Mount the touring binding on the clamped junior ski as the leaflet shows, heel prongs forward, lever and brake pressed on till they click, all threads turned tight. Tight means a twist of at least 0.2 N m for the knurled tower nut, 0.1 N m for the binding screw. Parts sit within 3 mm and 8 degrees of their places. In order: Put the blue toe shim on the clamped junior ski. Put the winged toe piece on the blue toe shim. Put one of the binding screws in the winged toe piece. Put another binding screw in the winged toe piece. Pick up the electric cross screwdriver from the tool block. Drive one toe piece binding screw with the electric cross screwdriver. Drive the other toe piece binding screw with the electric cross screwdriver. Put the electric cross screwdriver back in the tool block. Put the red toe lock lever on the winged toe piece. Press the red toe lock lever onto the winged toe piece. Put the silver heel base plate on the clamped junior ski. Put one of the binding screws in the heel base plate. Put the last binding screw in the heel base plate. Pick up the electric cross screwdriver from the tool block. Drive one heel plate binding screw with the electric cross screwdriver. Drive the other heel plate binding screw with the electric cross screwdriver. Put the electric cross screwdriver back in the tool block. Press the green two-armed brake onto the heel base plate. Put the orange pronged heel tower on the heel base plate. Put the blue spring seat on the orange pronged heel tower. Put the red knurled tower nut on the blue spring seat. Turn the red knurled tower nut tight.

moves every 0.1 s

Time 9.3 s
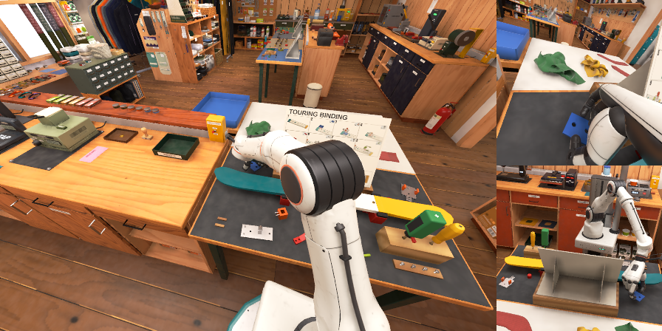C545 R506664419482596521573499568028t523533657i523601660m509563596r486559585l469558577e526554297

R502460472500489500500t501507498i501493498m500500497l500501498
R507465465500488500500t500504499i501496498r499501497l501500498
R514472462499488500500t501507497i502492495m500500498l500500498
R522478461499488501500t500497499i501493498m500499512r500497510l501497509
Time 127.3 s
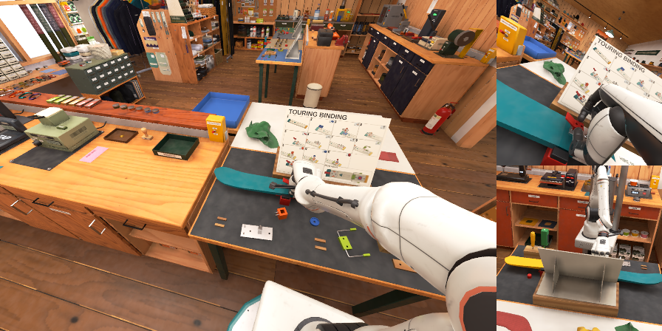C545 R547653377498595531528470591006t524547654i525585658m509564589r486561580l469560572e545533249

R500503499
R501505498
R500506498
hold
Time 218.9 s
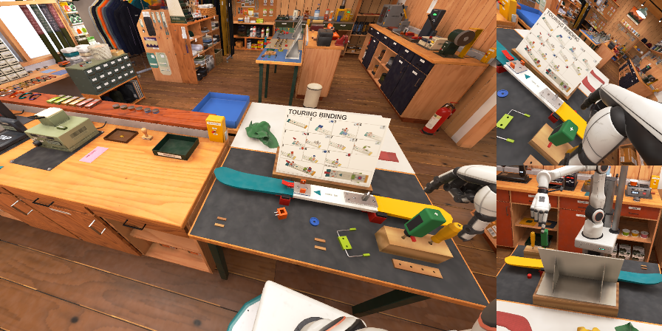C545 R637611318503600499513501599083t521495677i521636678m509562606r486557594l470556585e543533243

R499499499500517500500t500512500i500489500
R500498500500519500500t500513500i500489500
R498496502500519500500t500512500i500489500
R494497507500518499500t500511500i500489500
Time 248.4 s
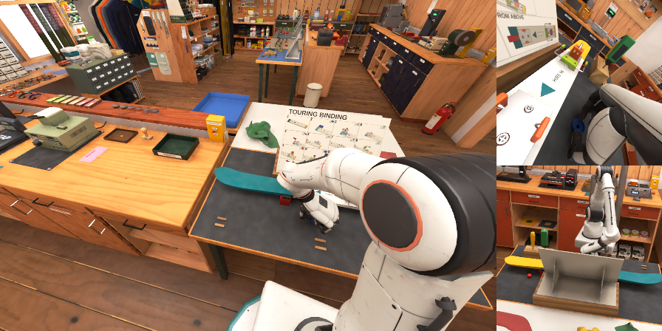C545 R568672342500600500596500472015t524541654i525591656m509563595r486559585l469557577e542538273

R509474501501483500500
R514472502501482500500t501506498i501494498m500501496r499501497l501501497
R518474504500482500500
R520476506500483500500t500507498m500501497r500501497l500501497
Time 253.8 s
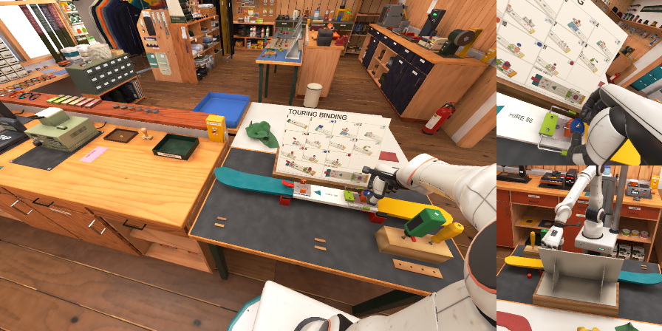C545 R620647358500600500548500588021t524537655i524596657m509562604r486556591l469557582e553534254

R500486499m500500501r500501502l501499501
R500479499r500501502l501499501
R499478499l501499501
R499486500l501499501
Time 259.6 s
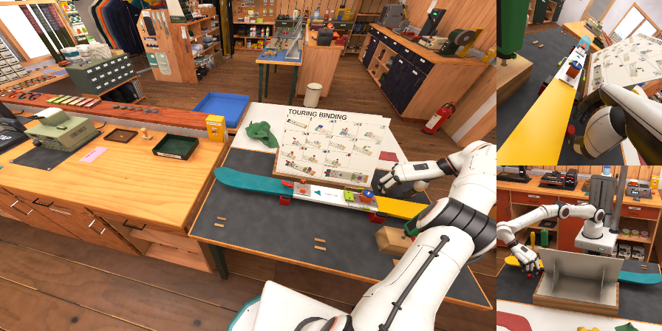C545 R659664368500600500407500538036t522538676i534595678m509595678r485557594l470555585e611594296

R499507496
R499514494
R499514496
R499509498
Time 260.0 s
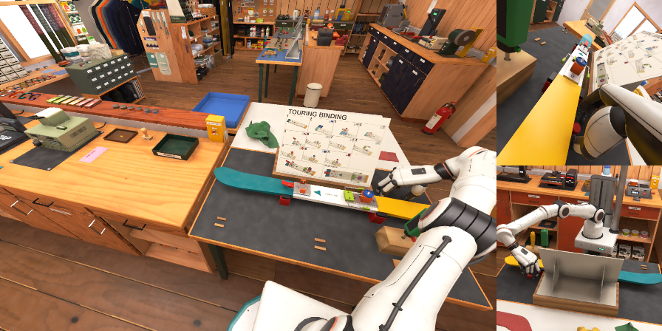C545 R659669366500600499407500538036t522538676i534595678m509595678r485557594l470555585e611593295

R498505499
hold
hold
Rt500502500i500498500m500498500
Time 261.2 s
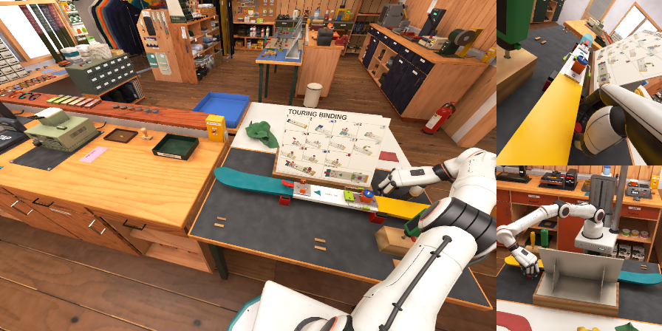C545 R658670366500600500407500538021t521544677i534585678m509587678r485557594l470555585e611593295

Ri500496500m500501500
Rt500503499i500500499m500498499
Rt501510498i499498499m500495498r500501496l501501497
Rr500500496l501501496
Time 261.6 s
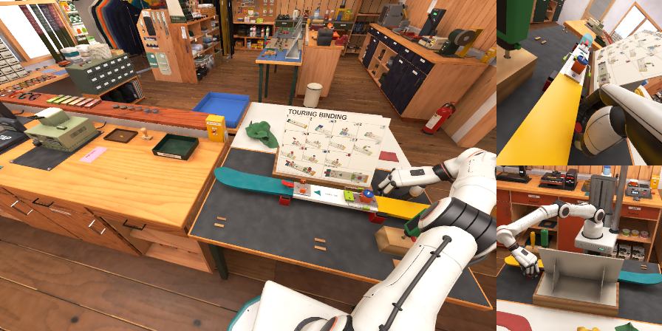C545 R659670366500600500407500538019t522545676i534585678m509586678r485557592l470556583e611593295

Rt501507499r500500496
Rt500508498i499496499r500500496l501501496
Rt500509498m499495499r500500496
Rt500510497m499495498r500501496l501501497
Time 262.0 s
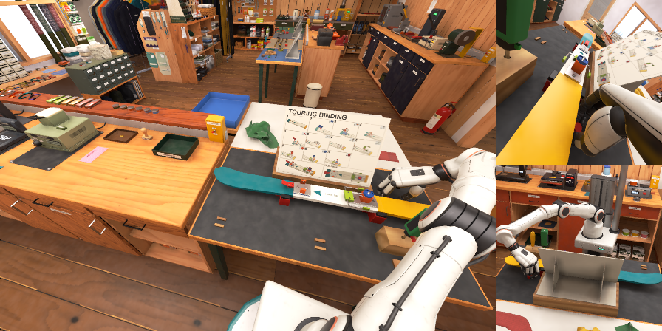C545 R659670366500600500407500538019t522545676i533585678m509586678r486557588l470557579e611593295

R499498500r500501496l500501497
R500491500r500501496l500501497
R499481499
R499468499r500501496l500501497
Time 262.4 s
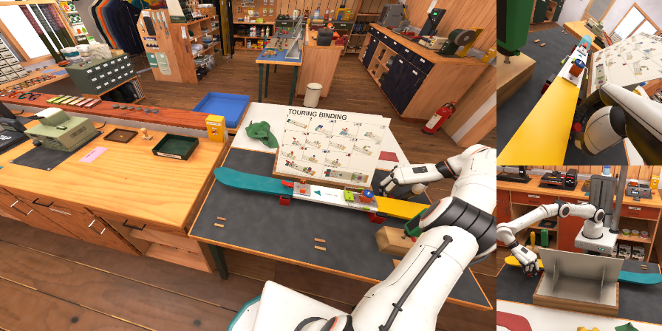C545 R659665366500600500407500538018t522546676i533585678m509586678r486558583l469558575e610592295

R497458499500499499500
R486457497500498500500t500510497i499495498m500494498r500502497l500501498
R472459495500496500500t501512497i499494498m500493498
R461465493500494500500t501513496m500493497r499502499l500500499
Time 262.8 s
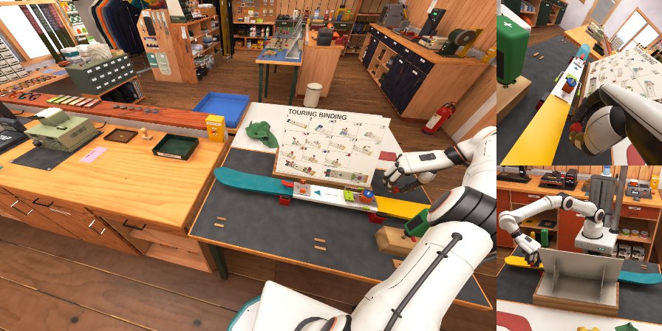C545 R651647365501600501406501534018t521546676i533584677m509586678r486560580l469560573e605580293

R455470491499494500500r499502499
R453473489499494501500
R452474487499494501500
R453478486499495501500
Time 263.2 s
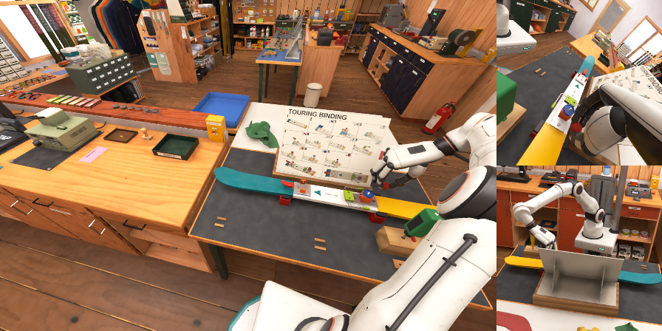C545 R634637361502600501403502526018t521546676i533584678m509586678r485561579l468559572e591560287

R455483486
R467496490499499502500
R481508494
R492510497
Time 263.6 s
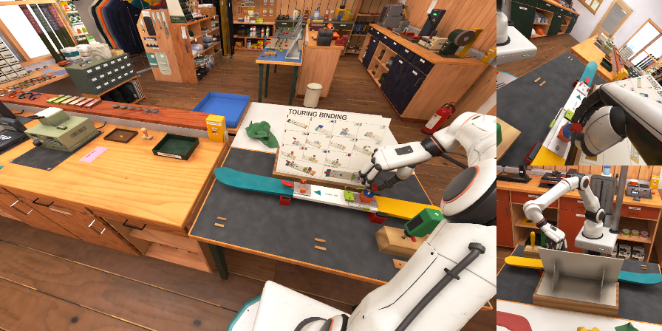C545 R619636357501600500403501523018t521546676i533584678m509586678r485561579l468559572e582551282

hold
hold
hold
R500503499
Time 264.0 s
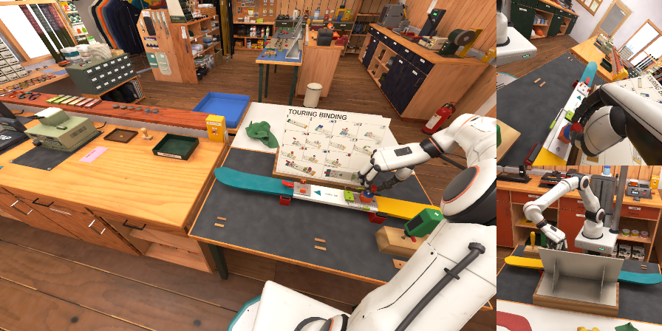C545 R619636357501600500403501523018t521546676i533584678m509586678r485561579l468559572e582551282

R500506499
R500505499
R499502499
R499502499
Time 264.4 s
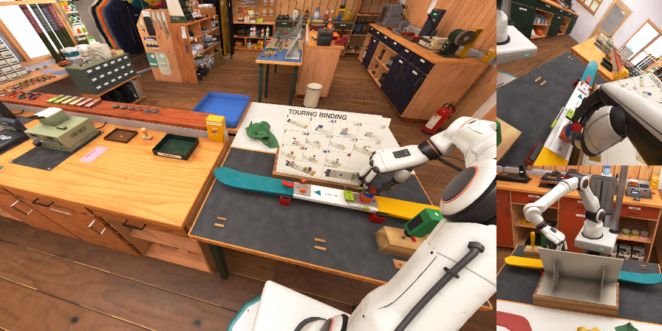C545 R619638357501600500403501523018t521546676i533584678m509586678r485561579l468559572e582551282

R499504499
hold
hold
R500499499t500513497
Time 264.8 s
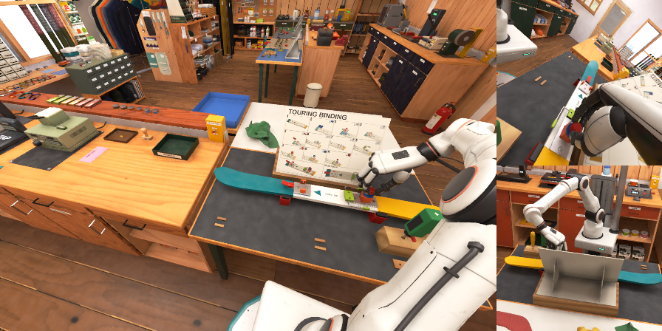C545 R619639357501600500403500523018t521546676i533584678m509586678r485561579l468559572e582551282

hold
hold
hold
R499500499
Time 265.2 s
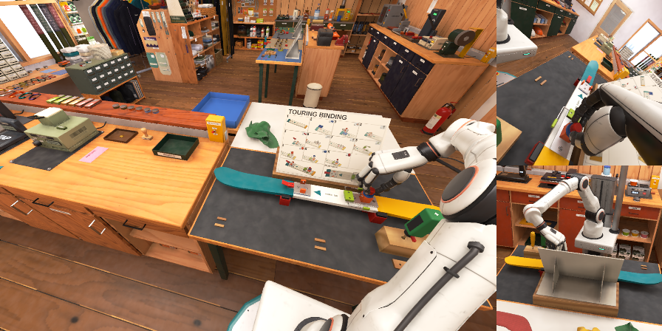C545 R619639357501600500403500523018t521546676i533584678m509586678r485561579l468559572e582551282

R499502499
R499503499
R500503499500503500500
R500501500500520500500
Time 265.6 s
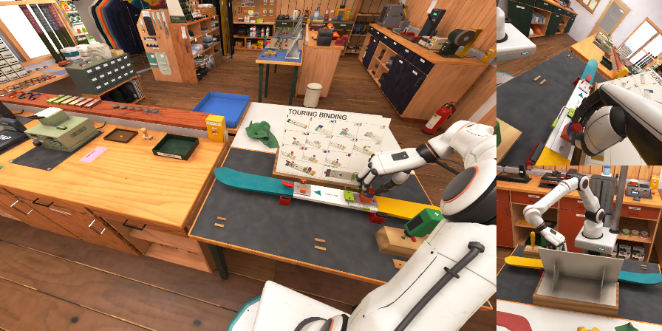C545 R619641357500600500404500528018t521546676i533584677m509586677r485561579l468559572e582551282

R500500500500539500500
R499500500501549499500
R499500499501550499500
R500500499502548499500
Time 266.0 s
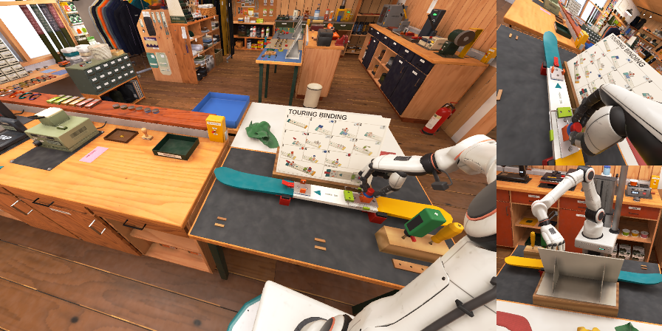C545 R619641358500600498446501584018t521546676i533584678m509586677r485561579l468559572e573542270

R500500499502546499500
R500500499502541498500
R500500499501533498500
R500500499501528498500
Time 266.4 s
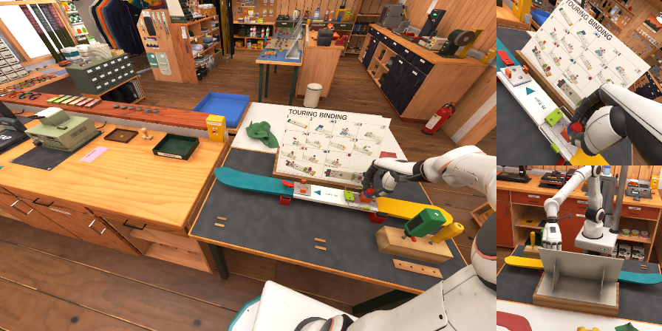C545 R619641358499600499496501600018t521546676i533584678m509586677r485561579l468559572e560535258

R500500499501526498500
R500500499500524498500
R500500499500521499500
R500500499500518499500
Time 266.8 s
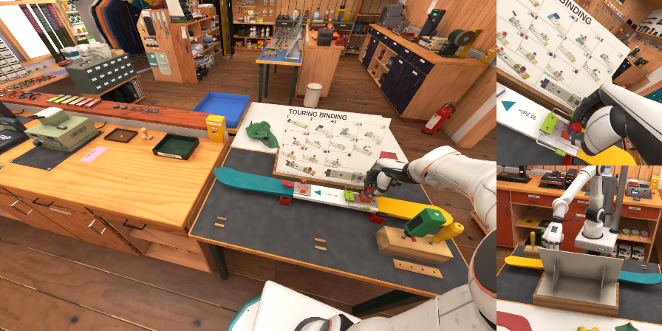C545 R619641358499600500535500594018t521546676i534585678m509586677r485561579l468559572e553534253

R500500499500516499500
R500500499500516499500
R500500499500516499500
R500500499500517499500
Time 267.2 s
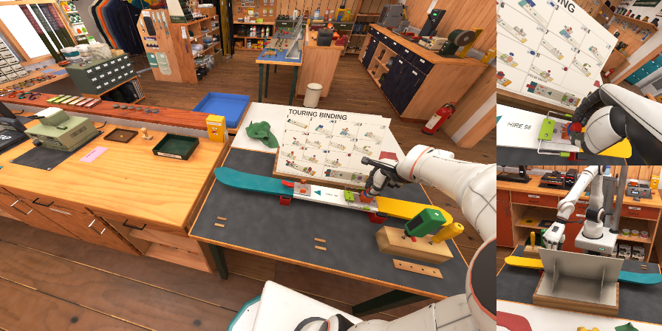C545 R619641358500600500557500582018t521547676i534585678m509586677r485561579l468559572e550533251

R500500499500517500500
R500500499500518500500
R500500499499518500500
R500500499499518499500
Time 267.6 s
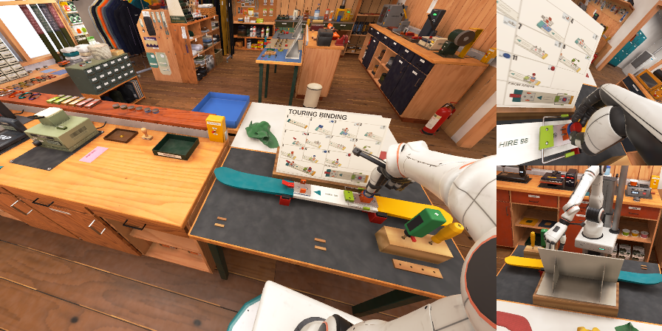C545 R619641358500600500577500564018t521547676i534585678m509587677r485561579l468559572e549533251

R501500499499518499500
R501500499500519500500
R501500499500526500500
R501500499499536500500
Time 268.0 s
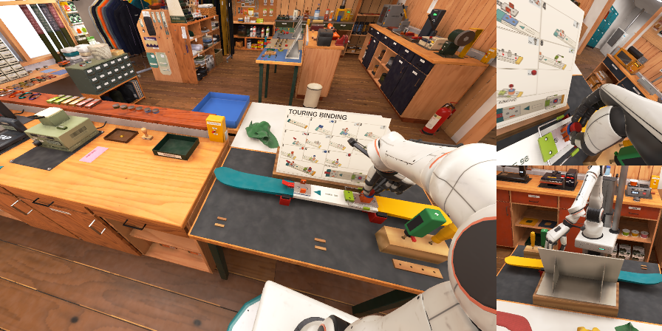C545 R619641358500600501595500531018t521546676i534585678m509586677r485561579l468559572e550534255

R501500499499541499500
R501500499499545499500
R501500499499547500500
R501500499498549501500
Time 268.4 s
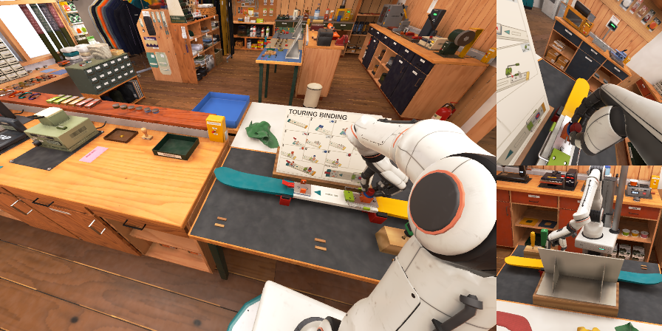C545 R620640358501600502593499463018t521546676i533584678m509586677r485561579l468559572e554538271

R501500499498550501500
R501500499499552501500
R500500498500552501500
R500501498500553502500
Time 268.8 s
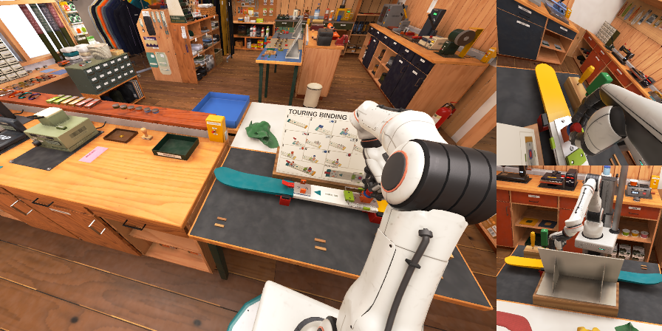C545 R620640358503600501548500412018t521546676i533584678m509586677r485561579l468559572e562548290

R500501498500554502500
R500500498500554502500
R500501499500553503500
R500501499501550503500
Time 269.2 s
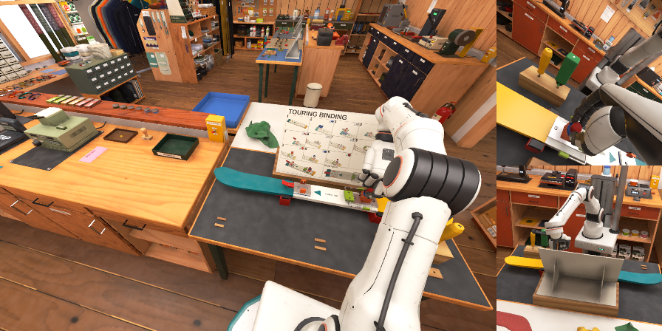C545 R620641357502600499460500408018t521546676i533584678m509586677r485561579l468559572e575561301

R500500499501548502500
R500500499501545502500
R500500499502541502500
R499500499503537501500
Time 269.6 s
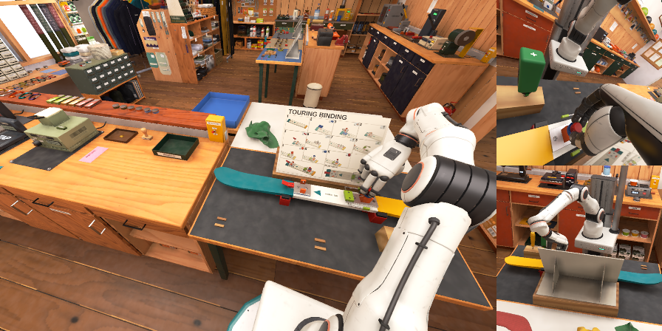C545 R620641357501600498412500453018t520546676i533584677m509586677r485561579l468559572e584563298

R499500499503524501500
hold
R500499500502501501500
hold
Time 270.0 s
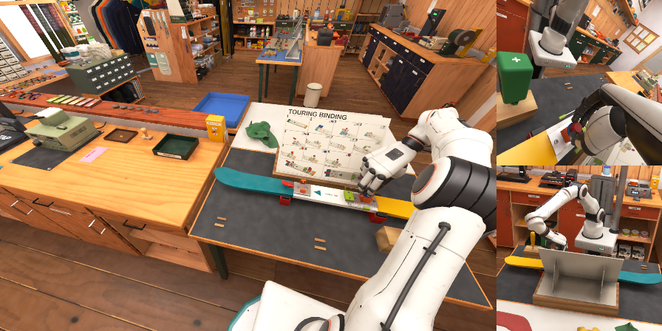C545 R620641357501600499406500467018t520546676i533584677m509586677r485561579l468559572e585561294

hold
R499498500501499500500t501511497i500496499m500495498
R499498500501498500500t500504499i500499500m500498500
R499498499501497500500t500499500i500501500m500501500
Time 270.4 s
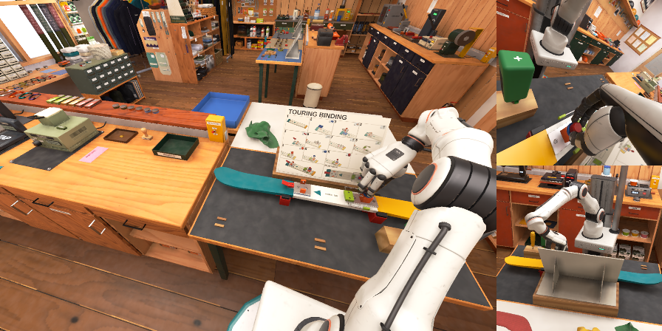C545 R619641357501600500406500465019t521546676i534584678m509586678r485561579l468559572e585561294

R499498499500495500500m500501500
R500498500500482500500t500498500i500502500m500502500
R500499500500468500500t500498500i500502500m500502500
R499500500499460500500t500496500i500504500m500504500
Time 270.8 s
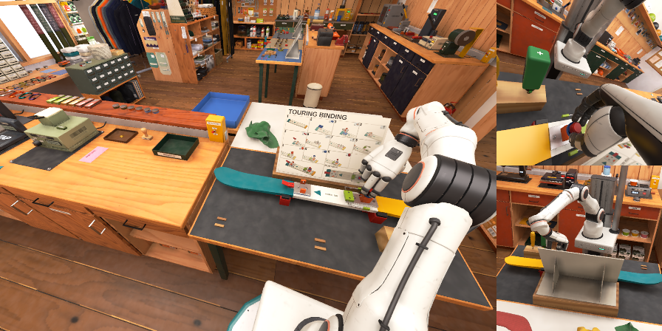C545 R620640357500600501424501435024t520543677i534587678m509589678r485561579l468559572e583563297

R499500500499456499500t500497500
R499500500499452499500i500504500r500499502l500499502
R498500499499449499500r500497509l501497507
R498499499499448499500t501500500i500502500r500498506l501498505
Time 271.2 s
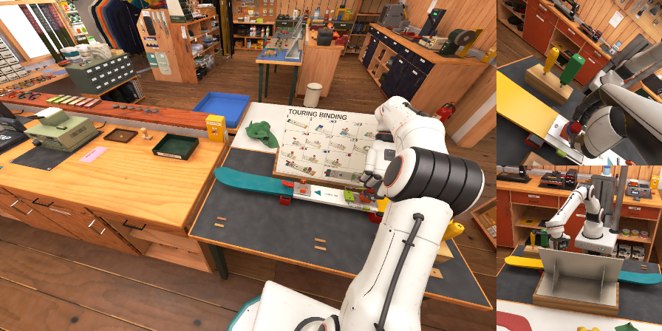C545 R619641358500600501486501401030t520540677i534591678m509592678r486559585l469557576e575560300

R499498499499448498500r501496506l502498508
R499498499499447498500r501497505l501499506
R499499499499447499500l501499506
R499498499500447499500r500500503
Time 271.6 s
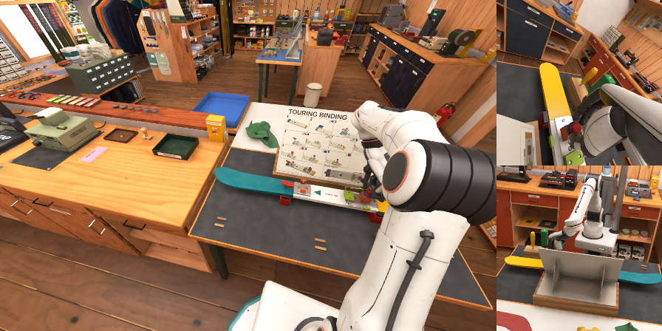C545 R620641358499600500562500421031t521540677i534592678m509592678r487556591l470556584e562548290

R499498499500448499500r499501502
R499498499501449499500r499501502
R499499499501451499500
R499498498501453499500r500501502
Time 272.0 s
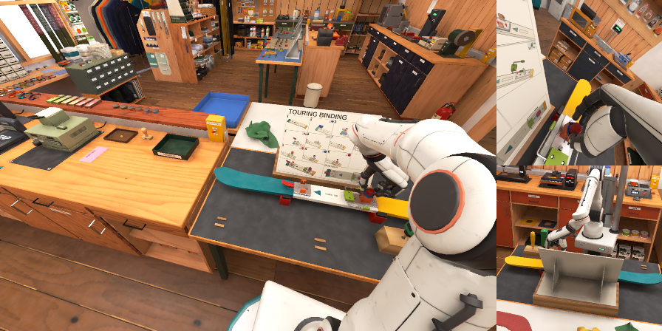C545 R620641358500600499599500487031t521540677i534592678m509592678r486556593l470556585e555538271

R499498498501453500500
R499498498502456500500
R499499498502461500500
R499498498502470500500
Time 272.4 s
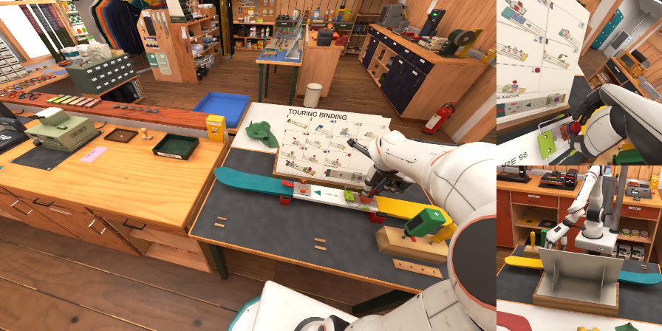C545 R619641358500600498588501548031t521540677i534592678m509592678r486557594l470556585e550534255

R500498499502479500500
R500499499502482500500
R500500499502482500500
R501498499502482500500
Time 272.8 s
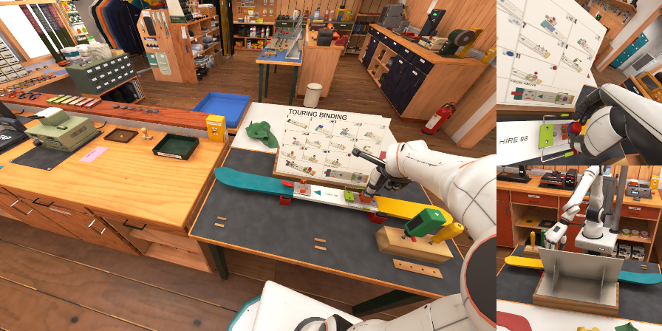C545 R619641358501600499570500571031t521540677i534592678m509592678r486557594l470556585e550533251

R501498499501482501500
R501499499501483501500
R501500499501484500500
R500500499501484500500
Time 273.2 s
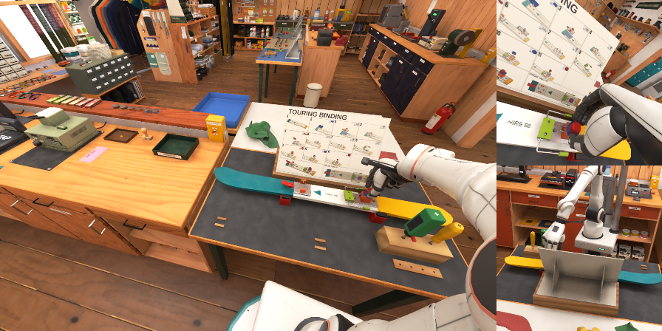C545 R619641358501600499550500587031t521540677i534592678m509592678r486557594l470556585e550533251

R500499499501483501500
R501499499501484501500
R501499499501483501500
R500500499500479501500
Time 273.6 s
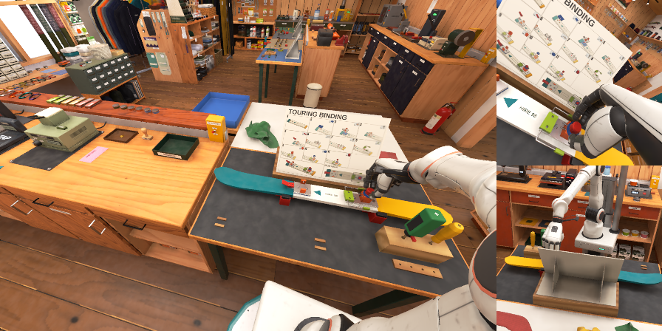C545 R619641358501600499528500596031t521540677i534592678m509592678r486557594l470556585e553534253

R500499500500477501500
R500499500501477501500
R501499499501475501500
R501500499500468501500
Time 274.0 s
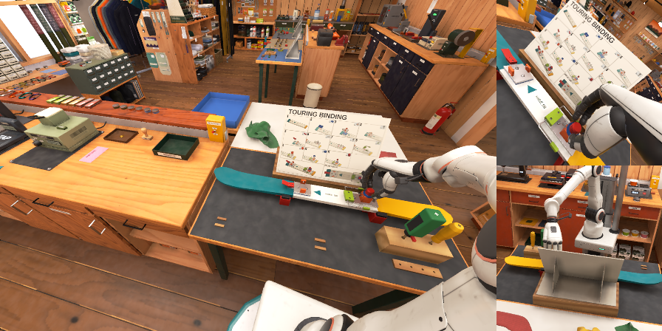C545 R619640358502600500486500599031t521540677i534592678m509592678r486557594l470556585e559535258

R501500499500463501500
R501500499499458501500
R500500499499453502500
R500501499499452502500
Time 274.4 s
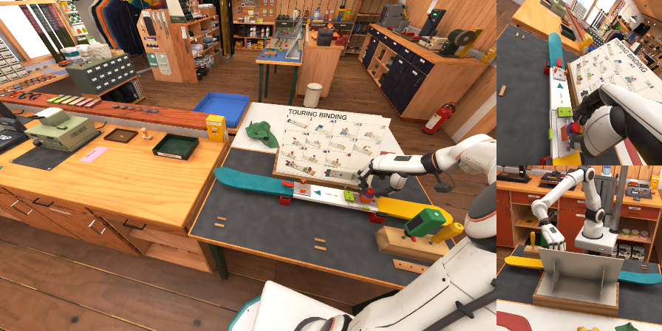C545 R619640357502600501434501575031t521540677i534592678m509592678r486557594l470556585e572541269

R501501499498451501500
R501500500498458501500t500505500i500496500m500496500
R500500500498480502500m500495500
Rt500505500i500496500m500495500
